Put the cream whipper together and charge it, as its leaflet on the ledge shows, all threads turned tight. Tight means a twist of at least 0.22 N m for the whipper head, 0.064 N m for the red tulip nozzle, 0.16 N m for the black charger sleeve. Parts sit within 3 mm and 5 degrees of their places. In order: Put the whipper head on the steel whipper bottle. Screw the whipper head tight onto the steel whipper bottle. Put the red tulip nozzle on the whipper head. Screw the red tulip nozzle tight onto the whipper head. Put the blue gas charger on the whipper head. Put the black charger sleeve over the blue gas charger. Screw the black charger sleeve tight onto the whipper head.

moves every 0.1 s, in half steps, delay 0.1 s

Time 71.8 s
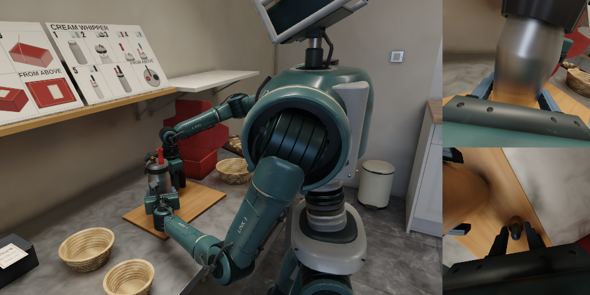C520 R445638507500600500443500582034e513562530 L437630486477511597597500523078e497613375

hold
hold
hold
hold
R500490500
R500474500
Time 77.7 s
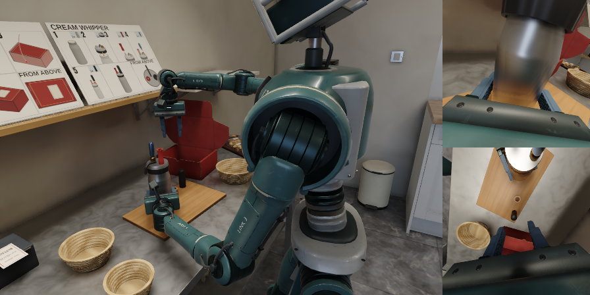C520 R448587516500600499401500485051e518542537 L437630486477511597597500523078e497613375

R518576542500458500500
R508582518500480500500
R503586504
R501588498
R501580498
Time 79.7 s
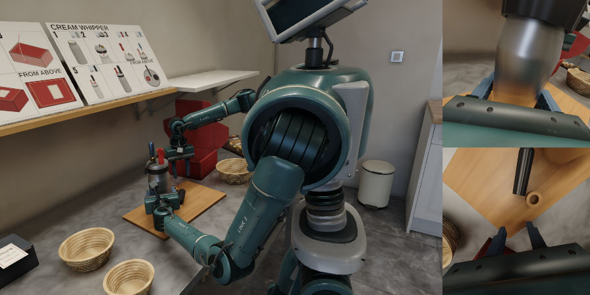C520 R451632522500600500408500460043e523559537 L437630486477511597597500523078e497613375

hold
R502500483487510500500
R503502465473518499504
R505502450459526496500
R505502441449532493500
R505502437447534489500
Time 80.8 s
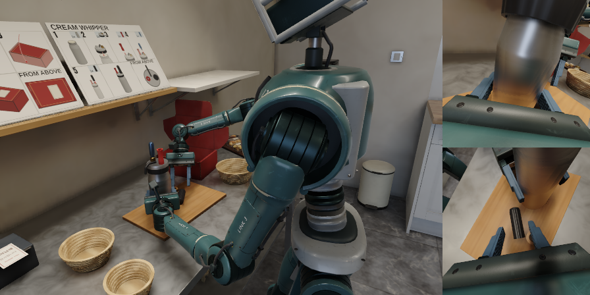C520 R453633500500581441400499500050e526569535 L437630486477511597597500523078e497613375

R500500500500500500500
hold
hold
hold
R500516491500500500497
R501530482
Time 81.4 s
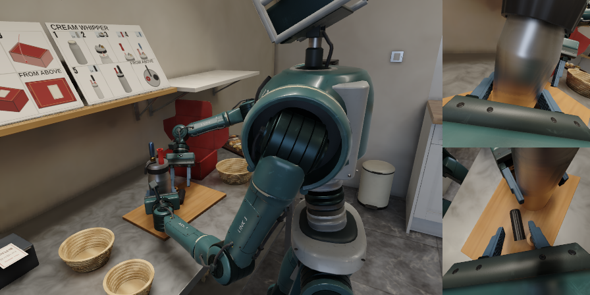C520 R453633500500580440400500500050e525569535 L437630486477511597597500523078e497613375

R504538477
R502536480500500500497
R501532482
R500528487
R500516491
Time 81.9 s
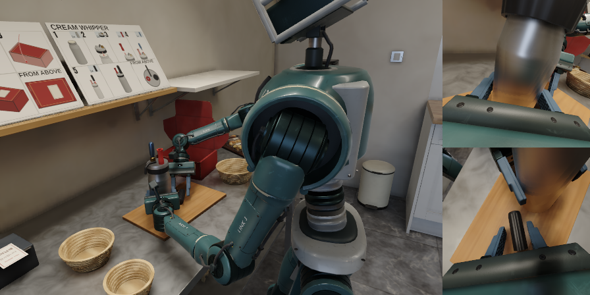C520 R453642495500580440400500500044e524574532 L437630486477511597597500523078e497613375

hold
hold
R500500500
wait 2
R500500500500500500472
hold
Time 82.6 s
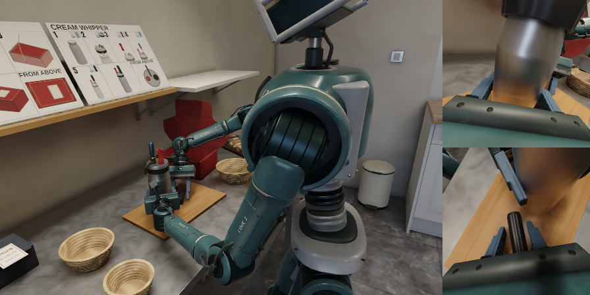C520 R453644494500580440400500500043e524575531 L437630486477511597597500523078e497613375

hold
hold
hold
hold
R511494501499498502500
R527482505501494503500
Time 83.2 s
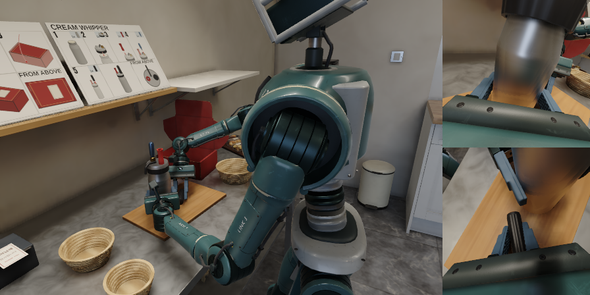C520 R453644494500580440400500500027e523575531 L437630486477511597597500523078e497613375

R543478517501486503500
R556486531500478500500
R560498540499474497500
R559502542499474497500
R549508531499480497500
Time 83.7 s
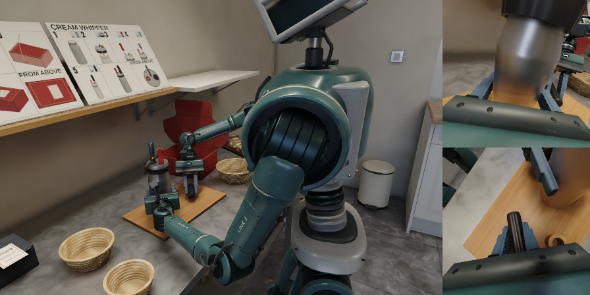C520 R464641500508580441401499486027e531572537 L437630486477511597597500523078e497613375

R527516517
R511518506500496500500
R502510501
R500504500500500500517
R500500500500500500500
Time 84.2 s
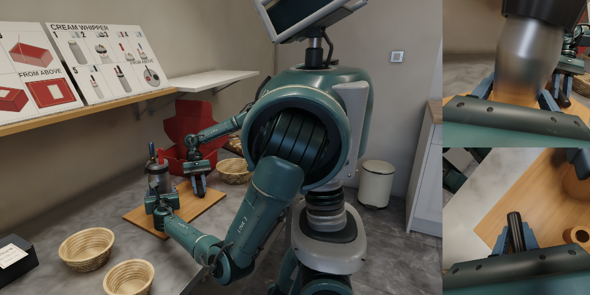C520 R471644504514580441403500476027e533572537 L437630486477511597597500523078e497613375

hold
hold
R499500497508500502500
R499500497520500504500e508480511
R501500498536500508500
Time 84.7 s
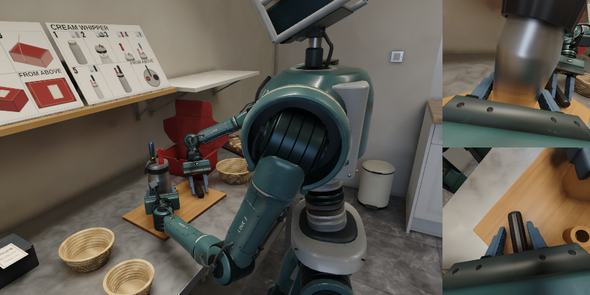C520 R471644504514581443403500476044e533572538 L437630486477511597597500523078e497613375

R502500496548500512500
R502500496556500515500
R501502498560500515500
R499502497562500516500
R499500497562500516500
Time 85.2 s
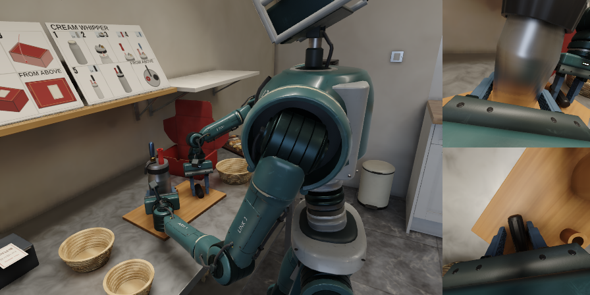C520 R471644504505599483403500476044e534565541 L437630486477511597597500523078e497613375

R498498499561500517500
R501498498559500516500
R499496497554500514500
R499496497543500512500
R500498500527500508500
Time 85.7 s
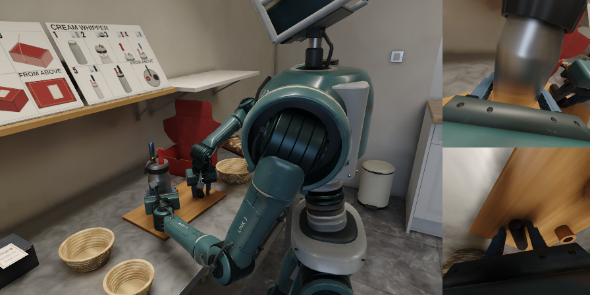C520 R472644503491593537403500476044e524568535 L437630486477511597597500523078e497613375

R502500501512500502500
R500500500504500500500
hold
hold
hold
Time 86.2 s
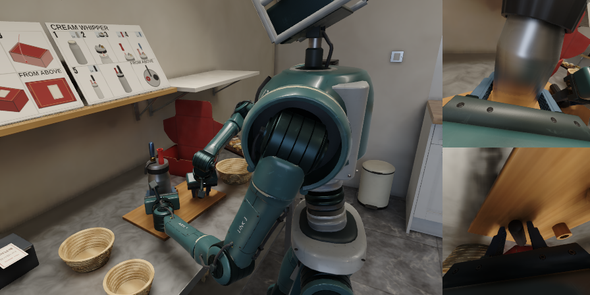C520 R471644503488586549403500476044e520570532 L437630486477511597597500523078e497613375

R500500500500500500472
hold
hold
hold
hold
hold
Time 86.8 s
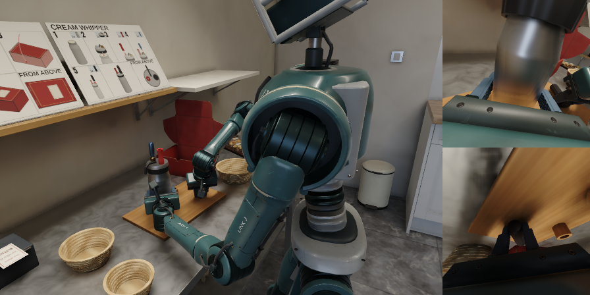C520 R471644503488586549403500476027e520570532 L437630486477511597597500523078e497613375

R500488500
R500464500
R501446498489500499500
R502438496470504497500
R501446494452506496500
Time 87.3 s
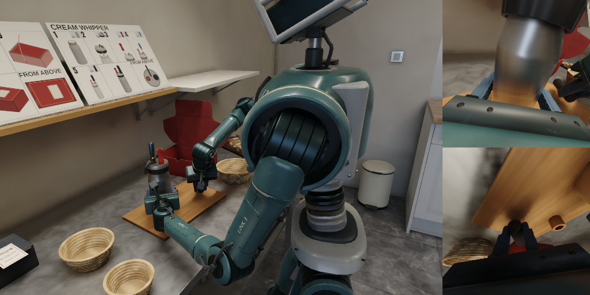C520 R471636502488589544403499476027e521567534 L437630486477511597597500523078e497613375

R500462491440506497500
R499476490434506496500
R498482487430508494500
R498484487431508492500
R500488488431508492500
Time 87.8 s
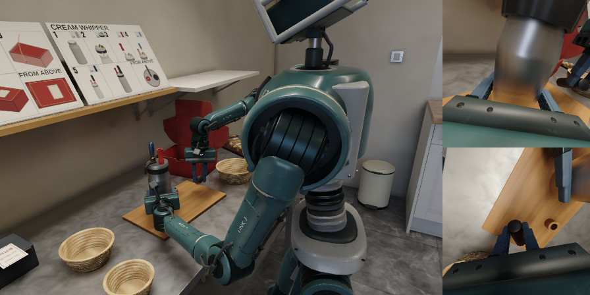C520 R471627500493599489401492486027e537560543 L437630486477511597597500523078e497613375

R499490490432508490500
R499492490432508490500
R499494490433506489500
R500496491433504489500
R499500493440504490500
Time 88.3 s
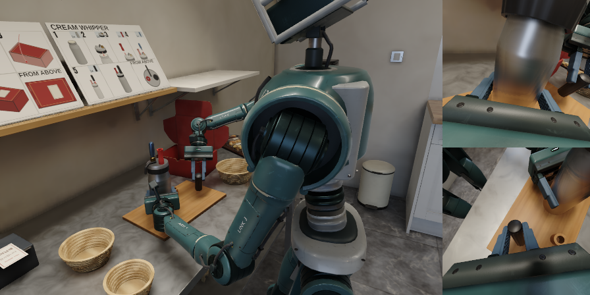C520 R471625498499575433400495496027e544563544 L437630486477511597597500523078e497613375

R498508495450504491500
R500516496467502493500
R502524496486500497500
R501526498
R501524498
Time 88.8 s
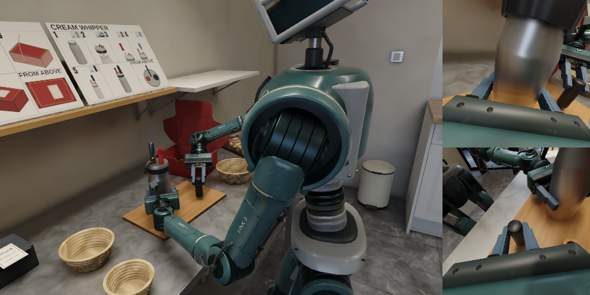C520 R470629497501550413400500499027e540573539 L437630486477511597597500523078e497613375

R501516498
R500508500
hold
hold
R500504500502500501518
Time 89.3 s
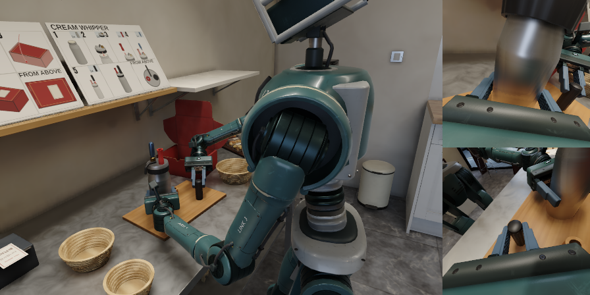C520 R470631497501549413400500499027e539575538 L437630486477511597597500523078e497613376

hold
hold
hold
R502500501509500500500
R502500501523500499500
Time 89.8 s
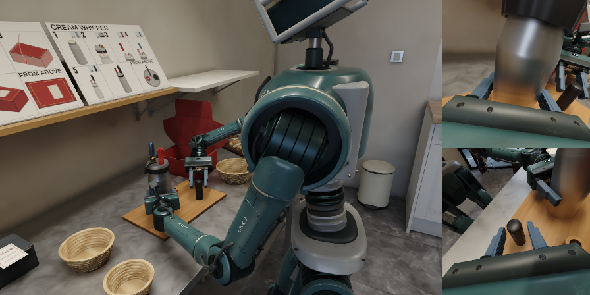C520 R470632497501551414400500499045e539575538 L437630486477511597597500523078e497613375

R500498500541500500500
R500498500556500501500
R501498503565500501500e498446520
R501500503570500502500
R500500504570500502500
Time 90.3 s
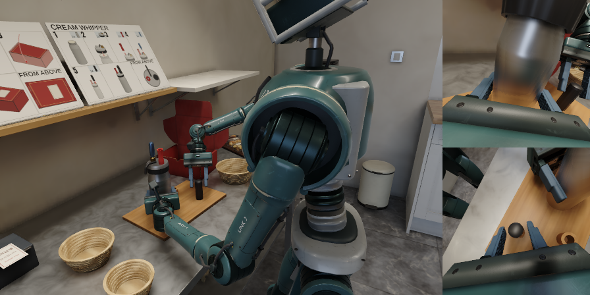C520 R471632497501584445400500499045e540565543 L437630486477511597597500523078e497613375

R499502506567500502500
R498500508563500502500
R499500506552500501500
R500500504534500500500
R501500503515500501500
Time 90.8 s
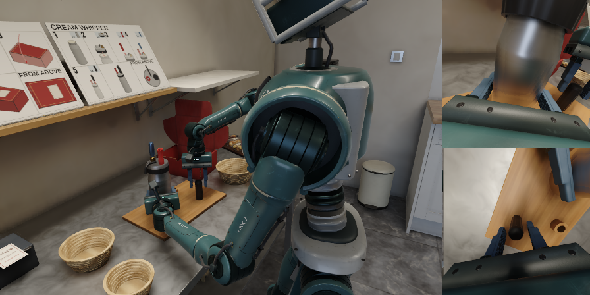C520 R471632498500600496400500499045e532559541 L437630486477511597597500523078e497613375

hold
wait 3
R500500500500500500472
hold
hold
R501500498
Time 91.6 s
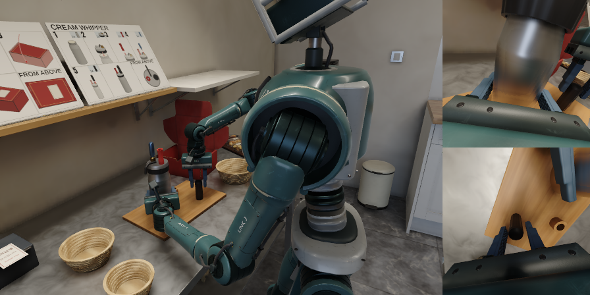C520 R470632498500600500400500499034e530559541 L437630486477511597597500523078e497613375

hold
hold
R501486498
R501464498
R496436500500494500500
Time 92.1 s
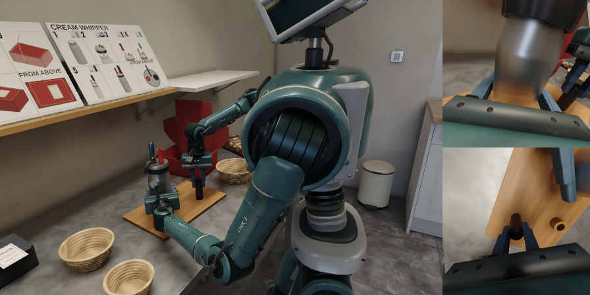C520 R471631498500600500400500499026e530559541 L437630486477511597597500523078e497613375

R490414497501484498500
R483402493501472498500
R476400489500460500500
R473398487500452500500
R470398488500452500500
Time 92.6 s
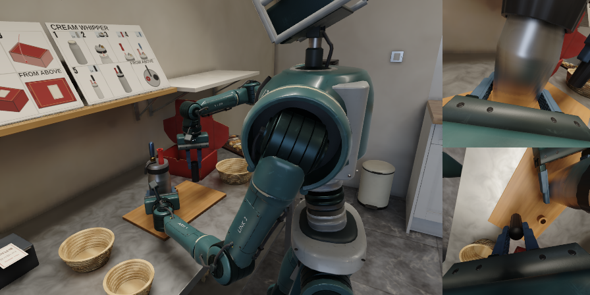C520 R467609497500600500402500479026e528551541 L437630486477511597597500523078e497613375

R470400488500452500500
R471400486500450500500
R469400485501448498500
R465402485501444498500e460452473
R456408480500436500500e458446468
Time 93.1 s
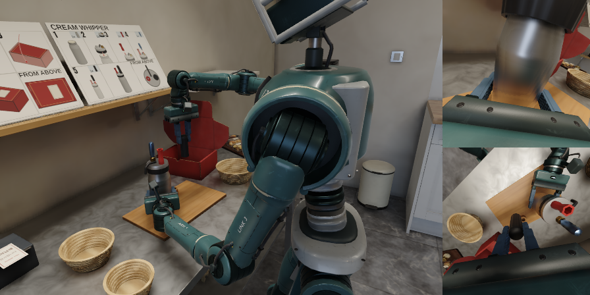C520 R459582493500600500422500438026e519540537 L437630486477511597597500523078e497613375

R444418476500424500500e454438459
R432438470500414500500e449436447
R422464467500406500500e443454437
R426486469500412500500
R437496473499426502500
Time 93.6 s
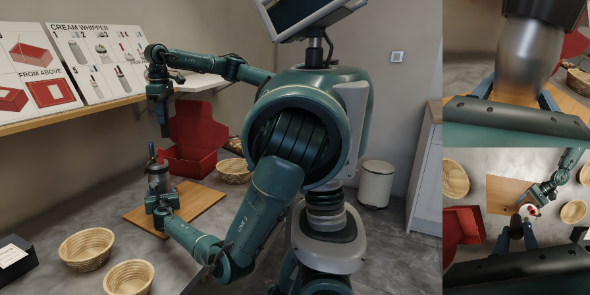C520 R444563487501600500482500402026e506526525 L437630486477511597597500523078e497613375

R458500481499450502500
hold
R496502498502494501500
hold
hold
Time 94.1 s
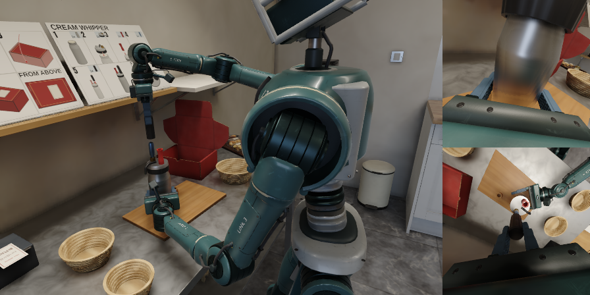C520 R434563483500600500520500402026e499525517 L437630486477511597597500523078e497613375

hold
R498508499
R496518500
R497526501
R500530500
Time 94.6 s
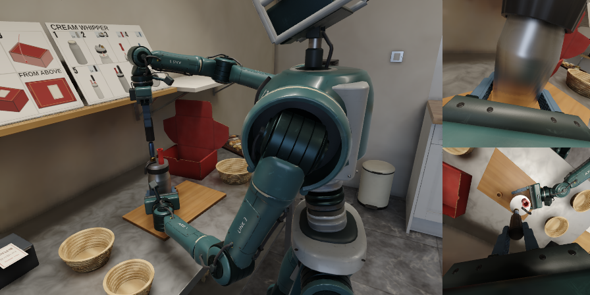C520 R433566483500600500521500402026e498526517 L437630486477511597597500523078e497613375

R501538498
R500544500
R502546501
R503544499
R501534498
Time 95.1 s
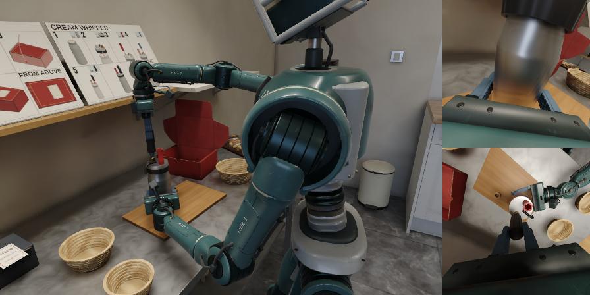C520 R434577483500600500520500402026e499531518 L437630486477511597597500523078e497613375

R500522500
R500516500
R501516498
hold
hold
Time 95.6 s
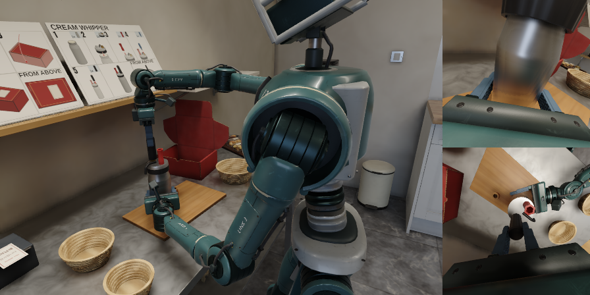C520 R434582482500600500520500402026e499535519 L437630486477511597597500523078e497613375

hold
hold
hold
R500506500500548500500
R500506500500598500500
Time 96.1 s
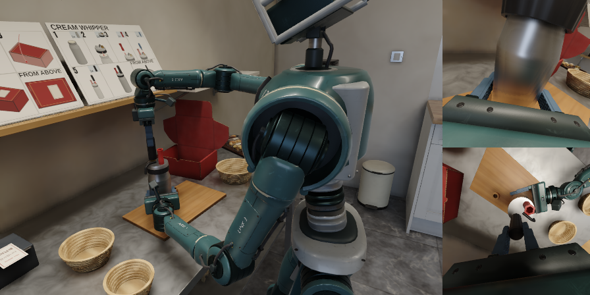C520 R434582482500600500517500401026e499535519 L437630486477511597597500523078e497613375

R500506500500618500500
R501504498502620501500
R500504500502620501500
R500504500499620502500e503492504
R500504500499620502500
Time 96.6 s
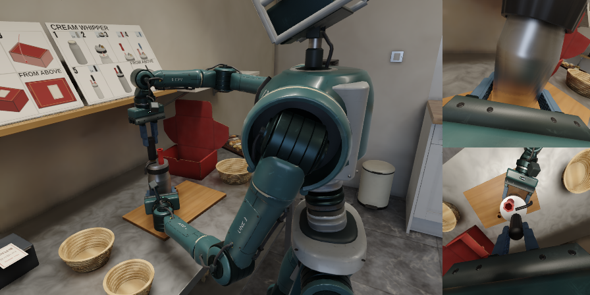C520 R434582483500600500422500437026e499534519 L437630486477511597597500523078e497613375

R500504500502620501500
R498504499500620500500
R500504500499620502500
R500504500501620503500
R500504500501620503500
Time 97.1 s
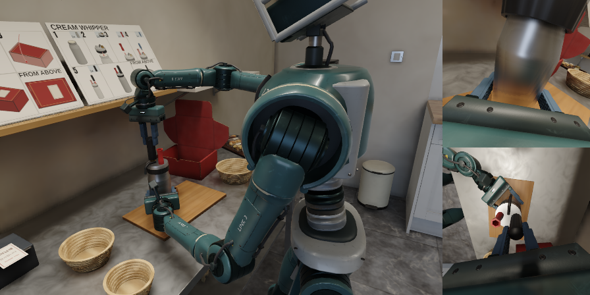C520 R434582483500600500408500540026e499533519 L437630486477511597597500523078e497612376

R498504499502620501500
R499504502501620503500
R499504502501620503500e504492502
R499504502501620503500
R500504500502620501500
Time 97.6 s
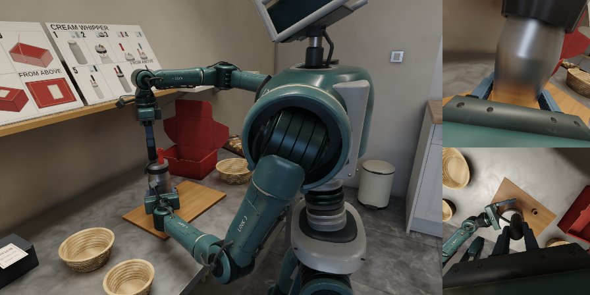C520 R434582483500600500493500600026e499532519 L437630486477511597597500523078e497612376

R500502500502620501500
R500502500502620501500
R499502502502620501500
R499502502502620501500
R500502500502620501500
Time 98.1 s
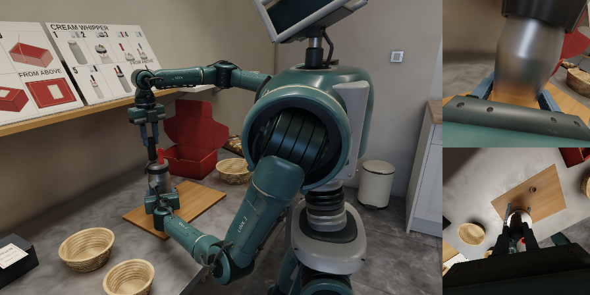C520 R434582483500600500585500552026e499531519 L437630486477511597597500523078e497613375

R500502500502620501500e503488499
R500502500502620501500
R500502500502620501500
R500502500502610501500
R500502500500570500500
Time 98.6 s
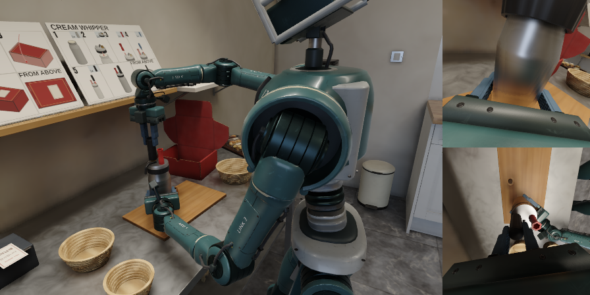C520 R434582482500600500586500449026e499529519 L437630486477511597597501523078e497613375

R502502501500528500500
hold
hold
R500502500500498500512
hold
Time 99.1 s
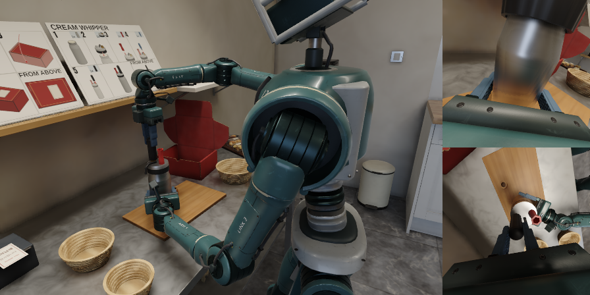C520 R434582483500600500573500431026e500528519 L437630486477511597597501523078e497613375

hold
hold
R500498500500492500500
R500498500500450500500
R500498500500406500500
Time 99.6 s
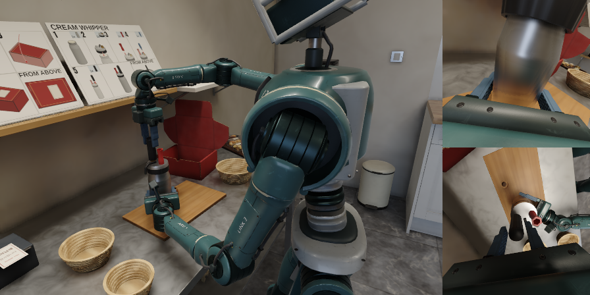C520 R434583483500600500577500436038e500529519 L437630486477511597597500523078e497613375

R500500500500384500500
R500500500500380500500
R500500500500378500500
R500498500500378500500
R500498500500378500500
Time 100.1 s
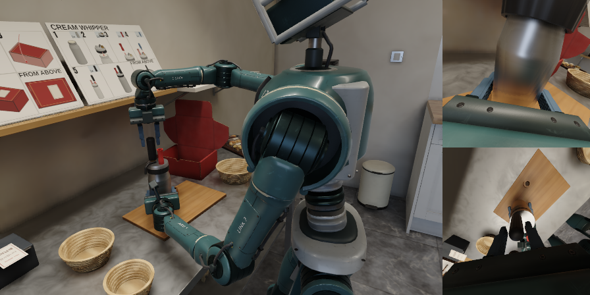C520 R434583483500600500593500537038e499531519 L437630486477511597597500523078e497613375

R501500498500378500500
R501500498500378500500
R500500500500378500500
R502500501500380500500e498496499
R502500501498378499500
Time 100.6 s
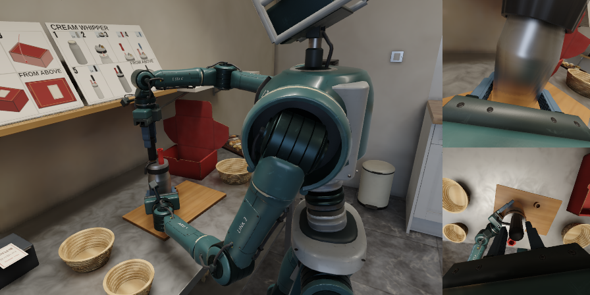C520 R434583483500600500508500600038e499532519 L437630486477511597597500523078e497613375

R500498500500378500500
R500498500500380500500
R501500498500380500500
R501500498500378500500
R500500500500378500500
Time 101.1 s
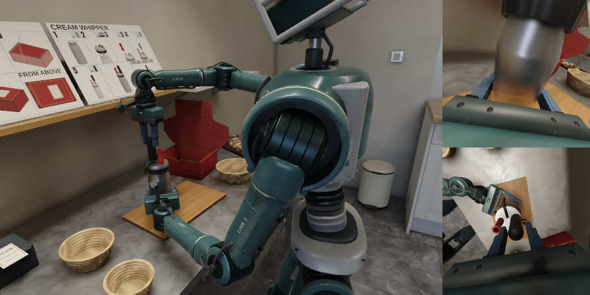C520 R434582483500600500414500551038e499533519 L437630486477511597597500523078e497613375

R500498500501378498500
R500500500501378498500
R501500498498378499500
R500500500498378499500
R500498500500378500500
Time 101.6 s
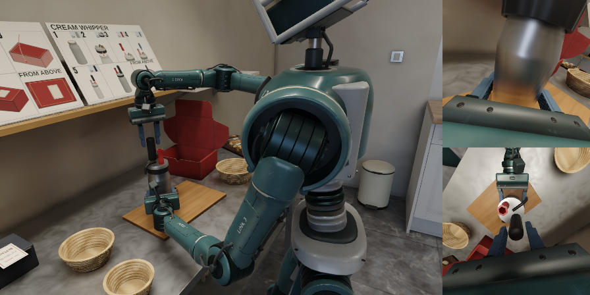C520 R434582483500600500417500445038e499534519 L437630486477511597597500523078e497613375

R501500498500378500500
R503500499500380500500
R502498501500380500500
R500498500500386500478
R500500500500428500500
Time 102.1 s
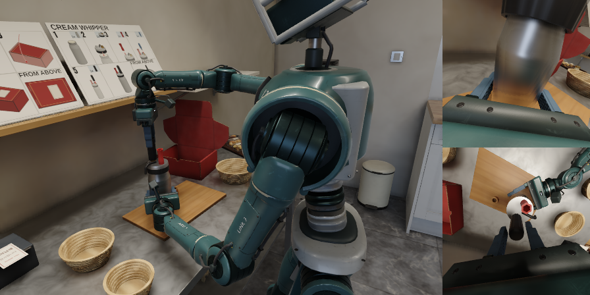C520 R434582483500600500512500401038e499535520 L437630486477511597597500523078e497613375

R500500500501472498500
hold
R500500500500508500500
R500500500500550500500e504492502
R500500500500596500500
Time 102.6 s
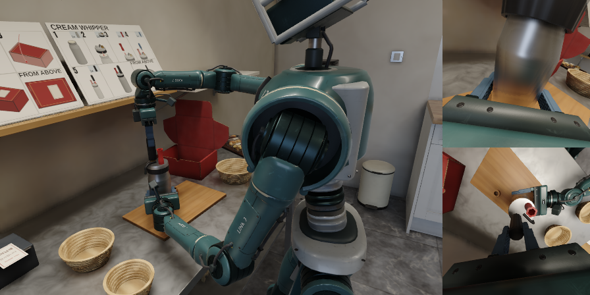C520 R434582483500600500528500404027e499536519 L437630486477511597597500523078e497613375

R501500498502618501500
R501500498502620501500
R500500500500620500500
R500500500500622500500
R500500500500622500500
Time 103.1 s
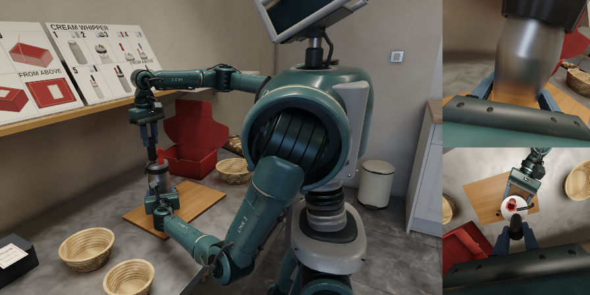C520 R434582483500600500429500429027e499534519 L437630486477511597597500523078e497613375

R501500498499622502500
R500500500499622502500
R500500500499622502500
R500500500499622502500e500488500
R501500498501622503500
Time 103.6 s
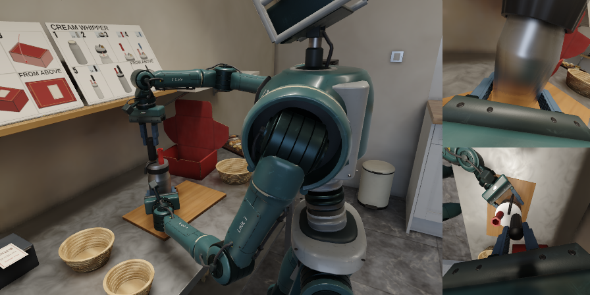C520 R434582483500600500405500533027e499534519 L437630486477511597597500523078e497613375

R501500498501622503500
R498500499501622503500
R497500501499622502500
R500500500501622503500
R500502500502620501500
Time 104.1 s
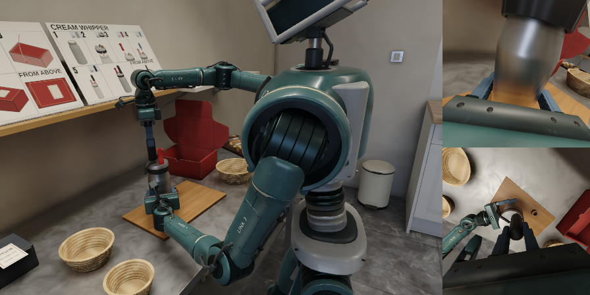C520 R434582483500600500488500599027e499532519 L437630486477511597597500523078e497613375

R500502500502622501500
R500502500502622501500
R500502500502622501500
R500502500502622501500
R500502500502622501500
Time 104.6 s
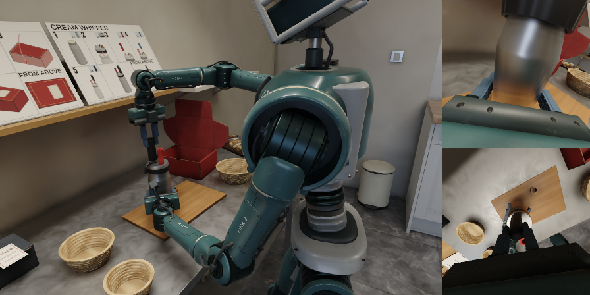C520 R434583483500600500584500554027e499531519 L437630486477511597597500523078e497613375

R500502500502620501500e501488498
R500502500502620501500
R500502500502622501500
R500502500502614501500
R500502500500572500500
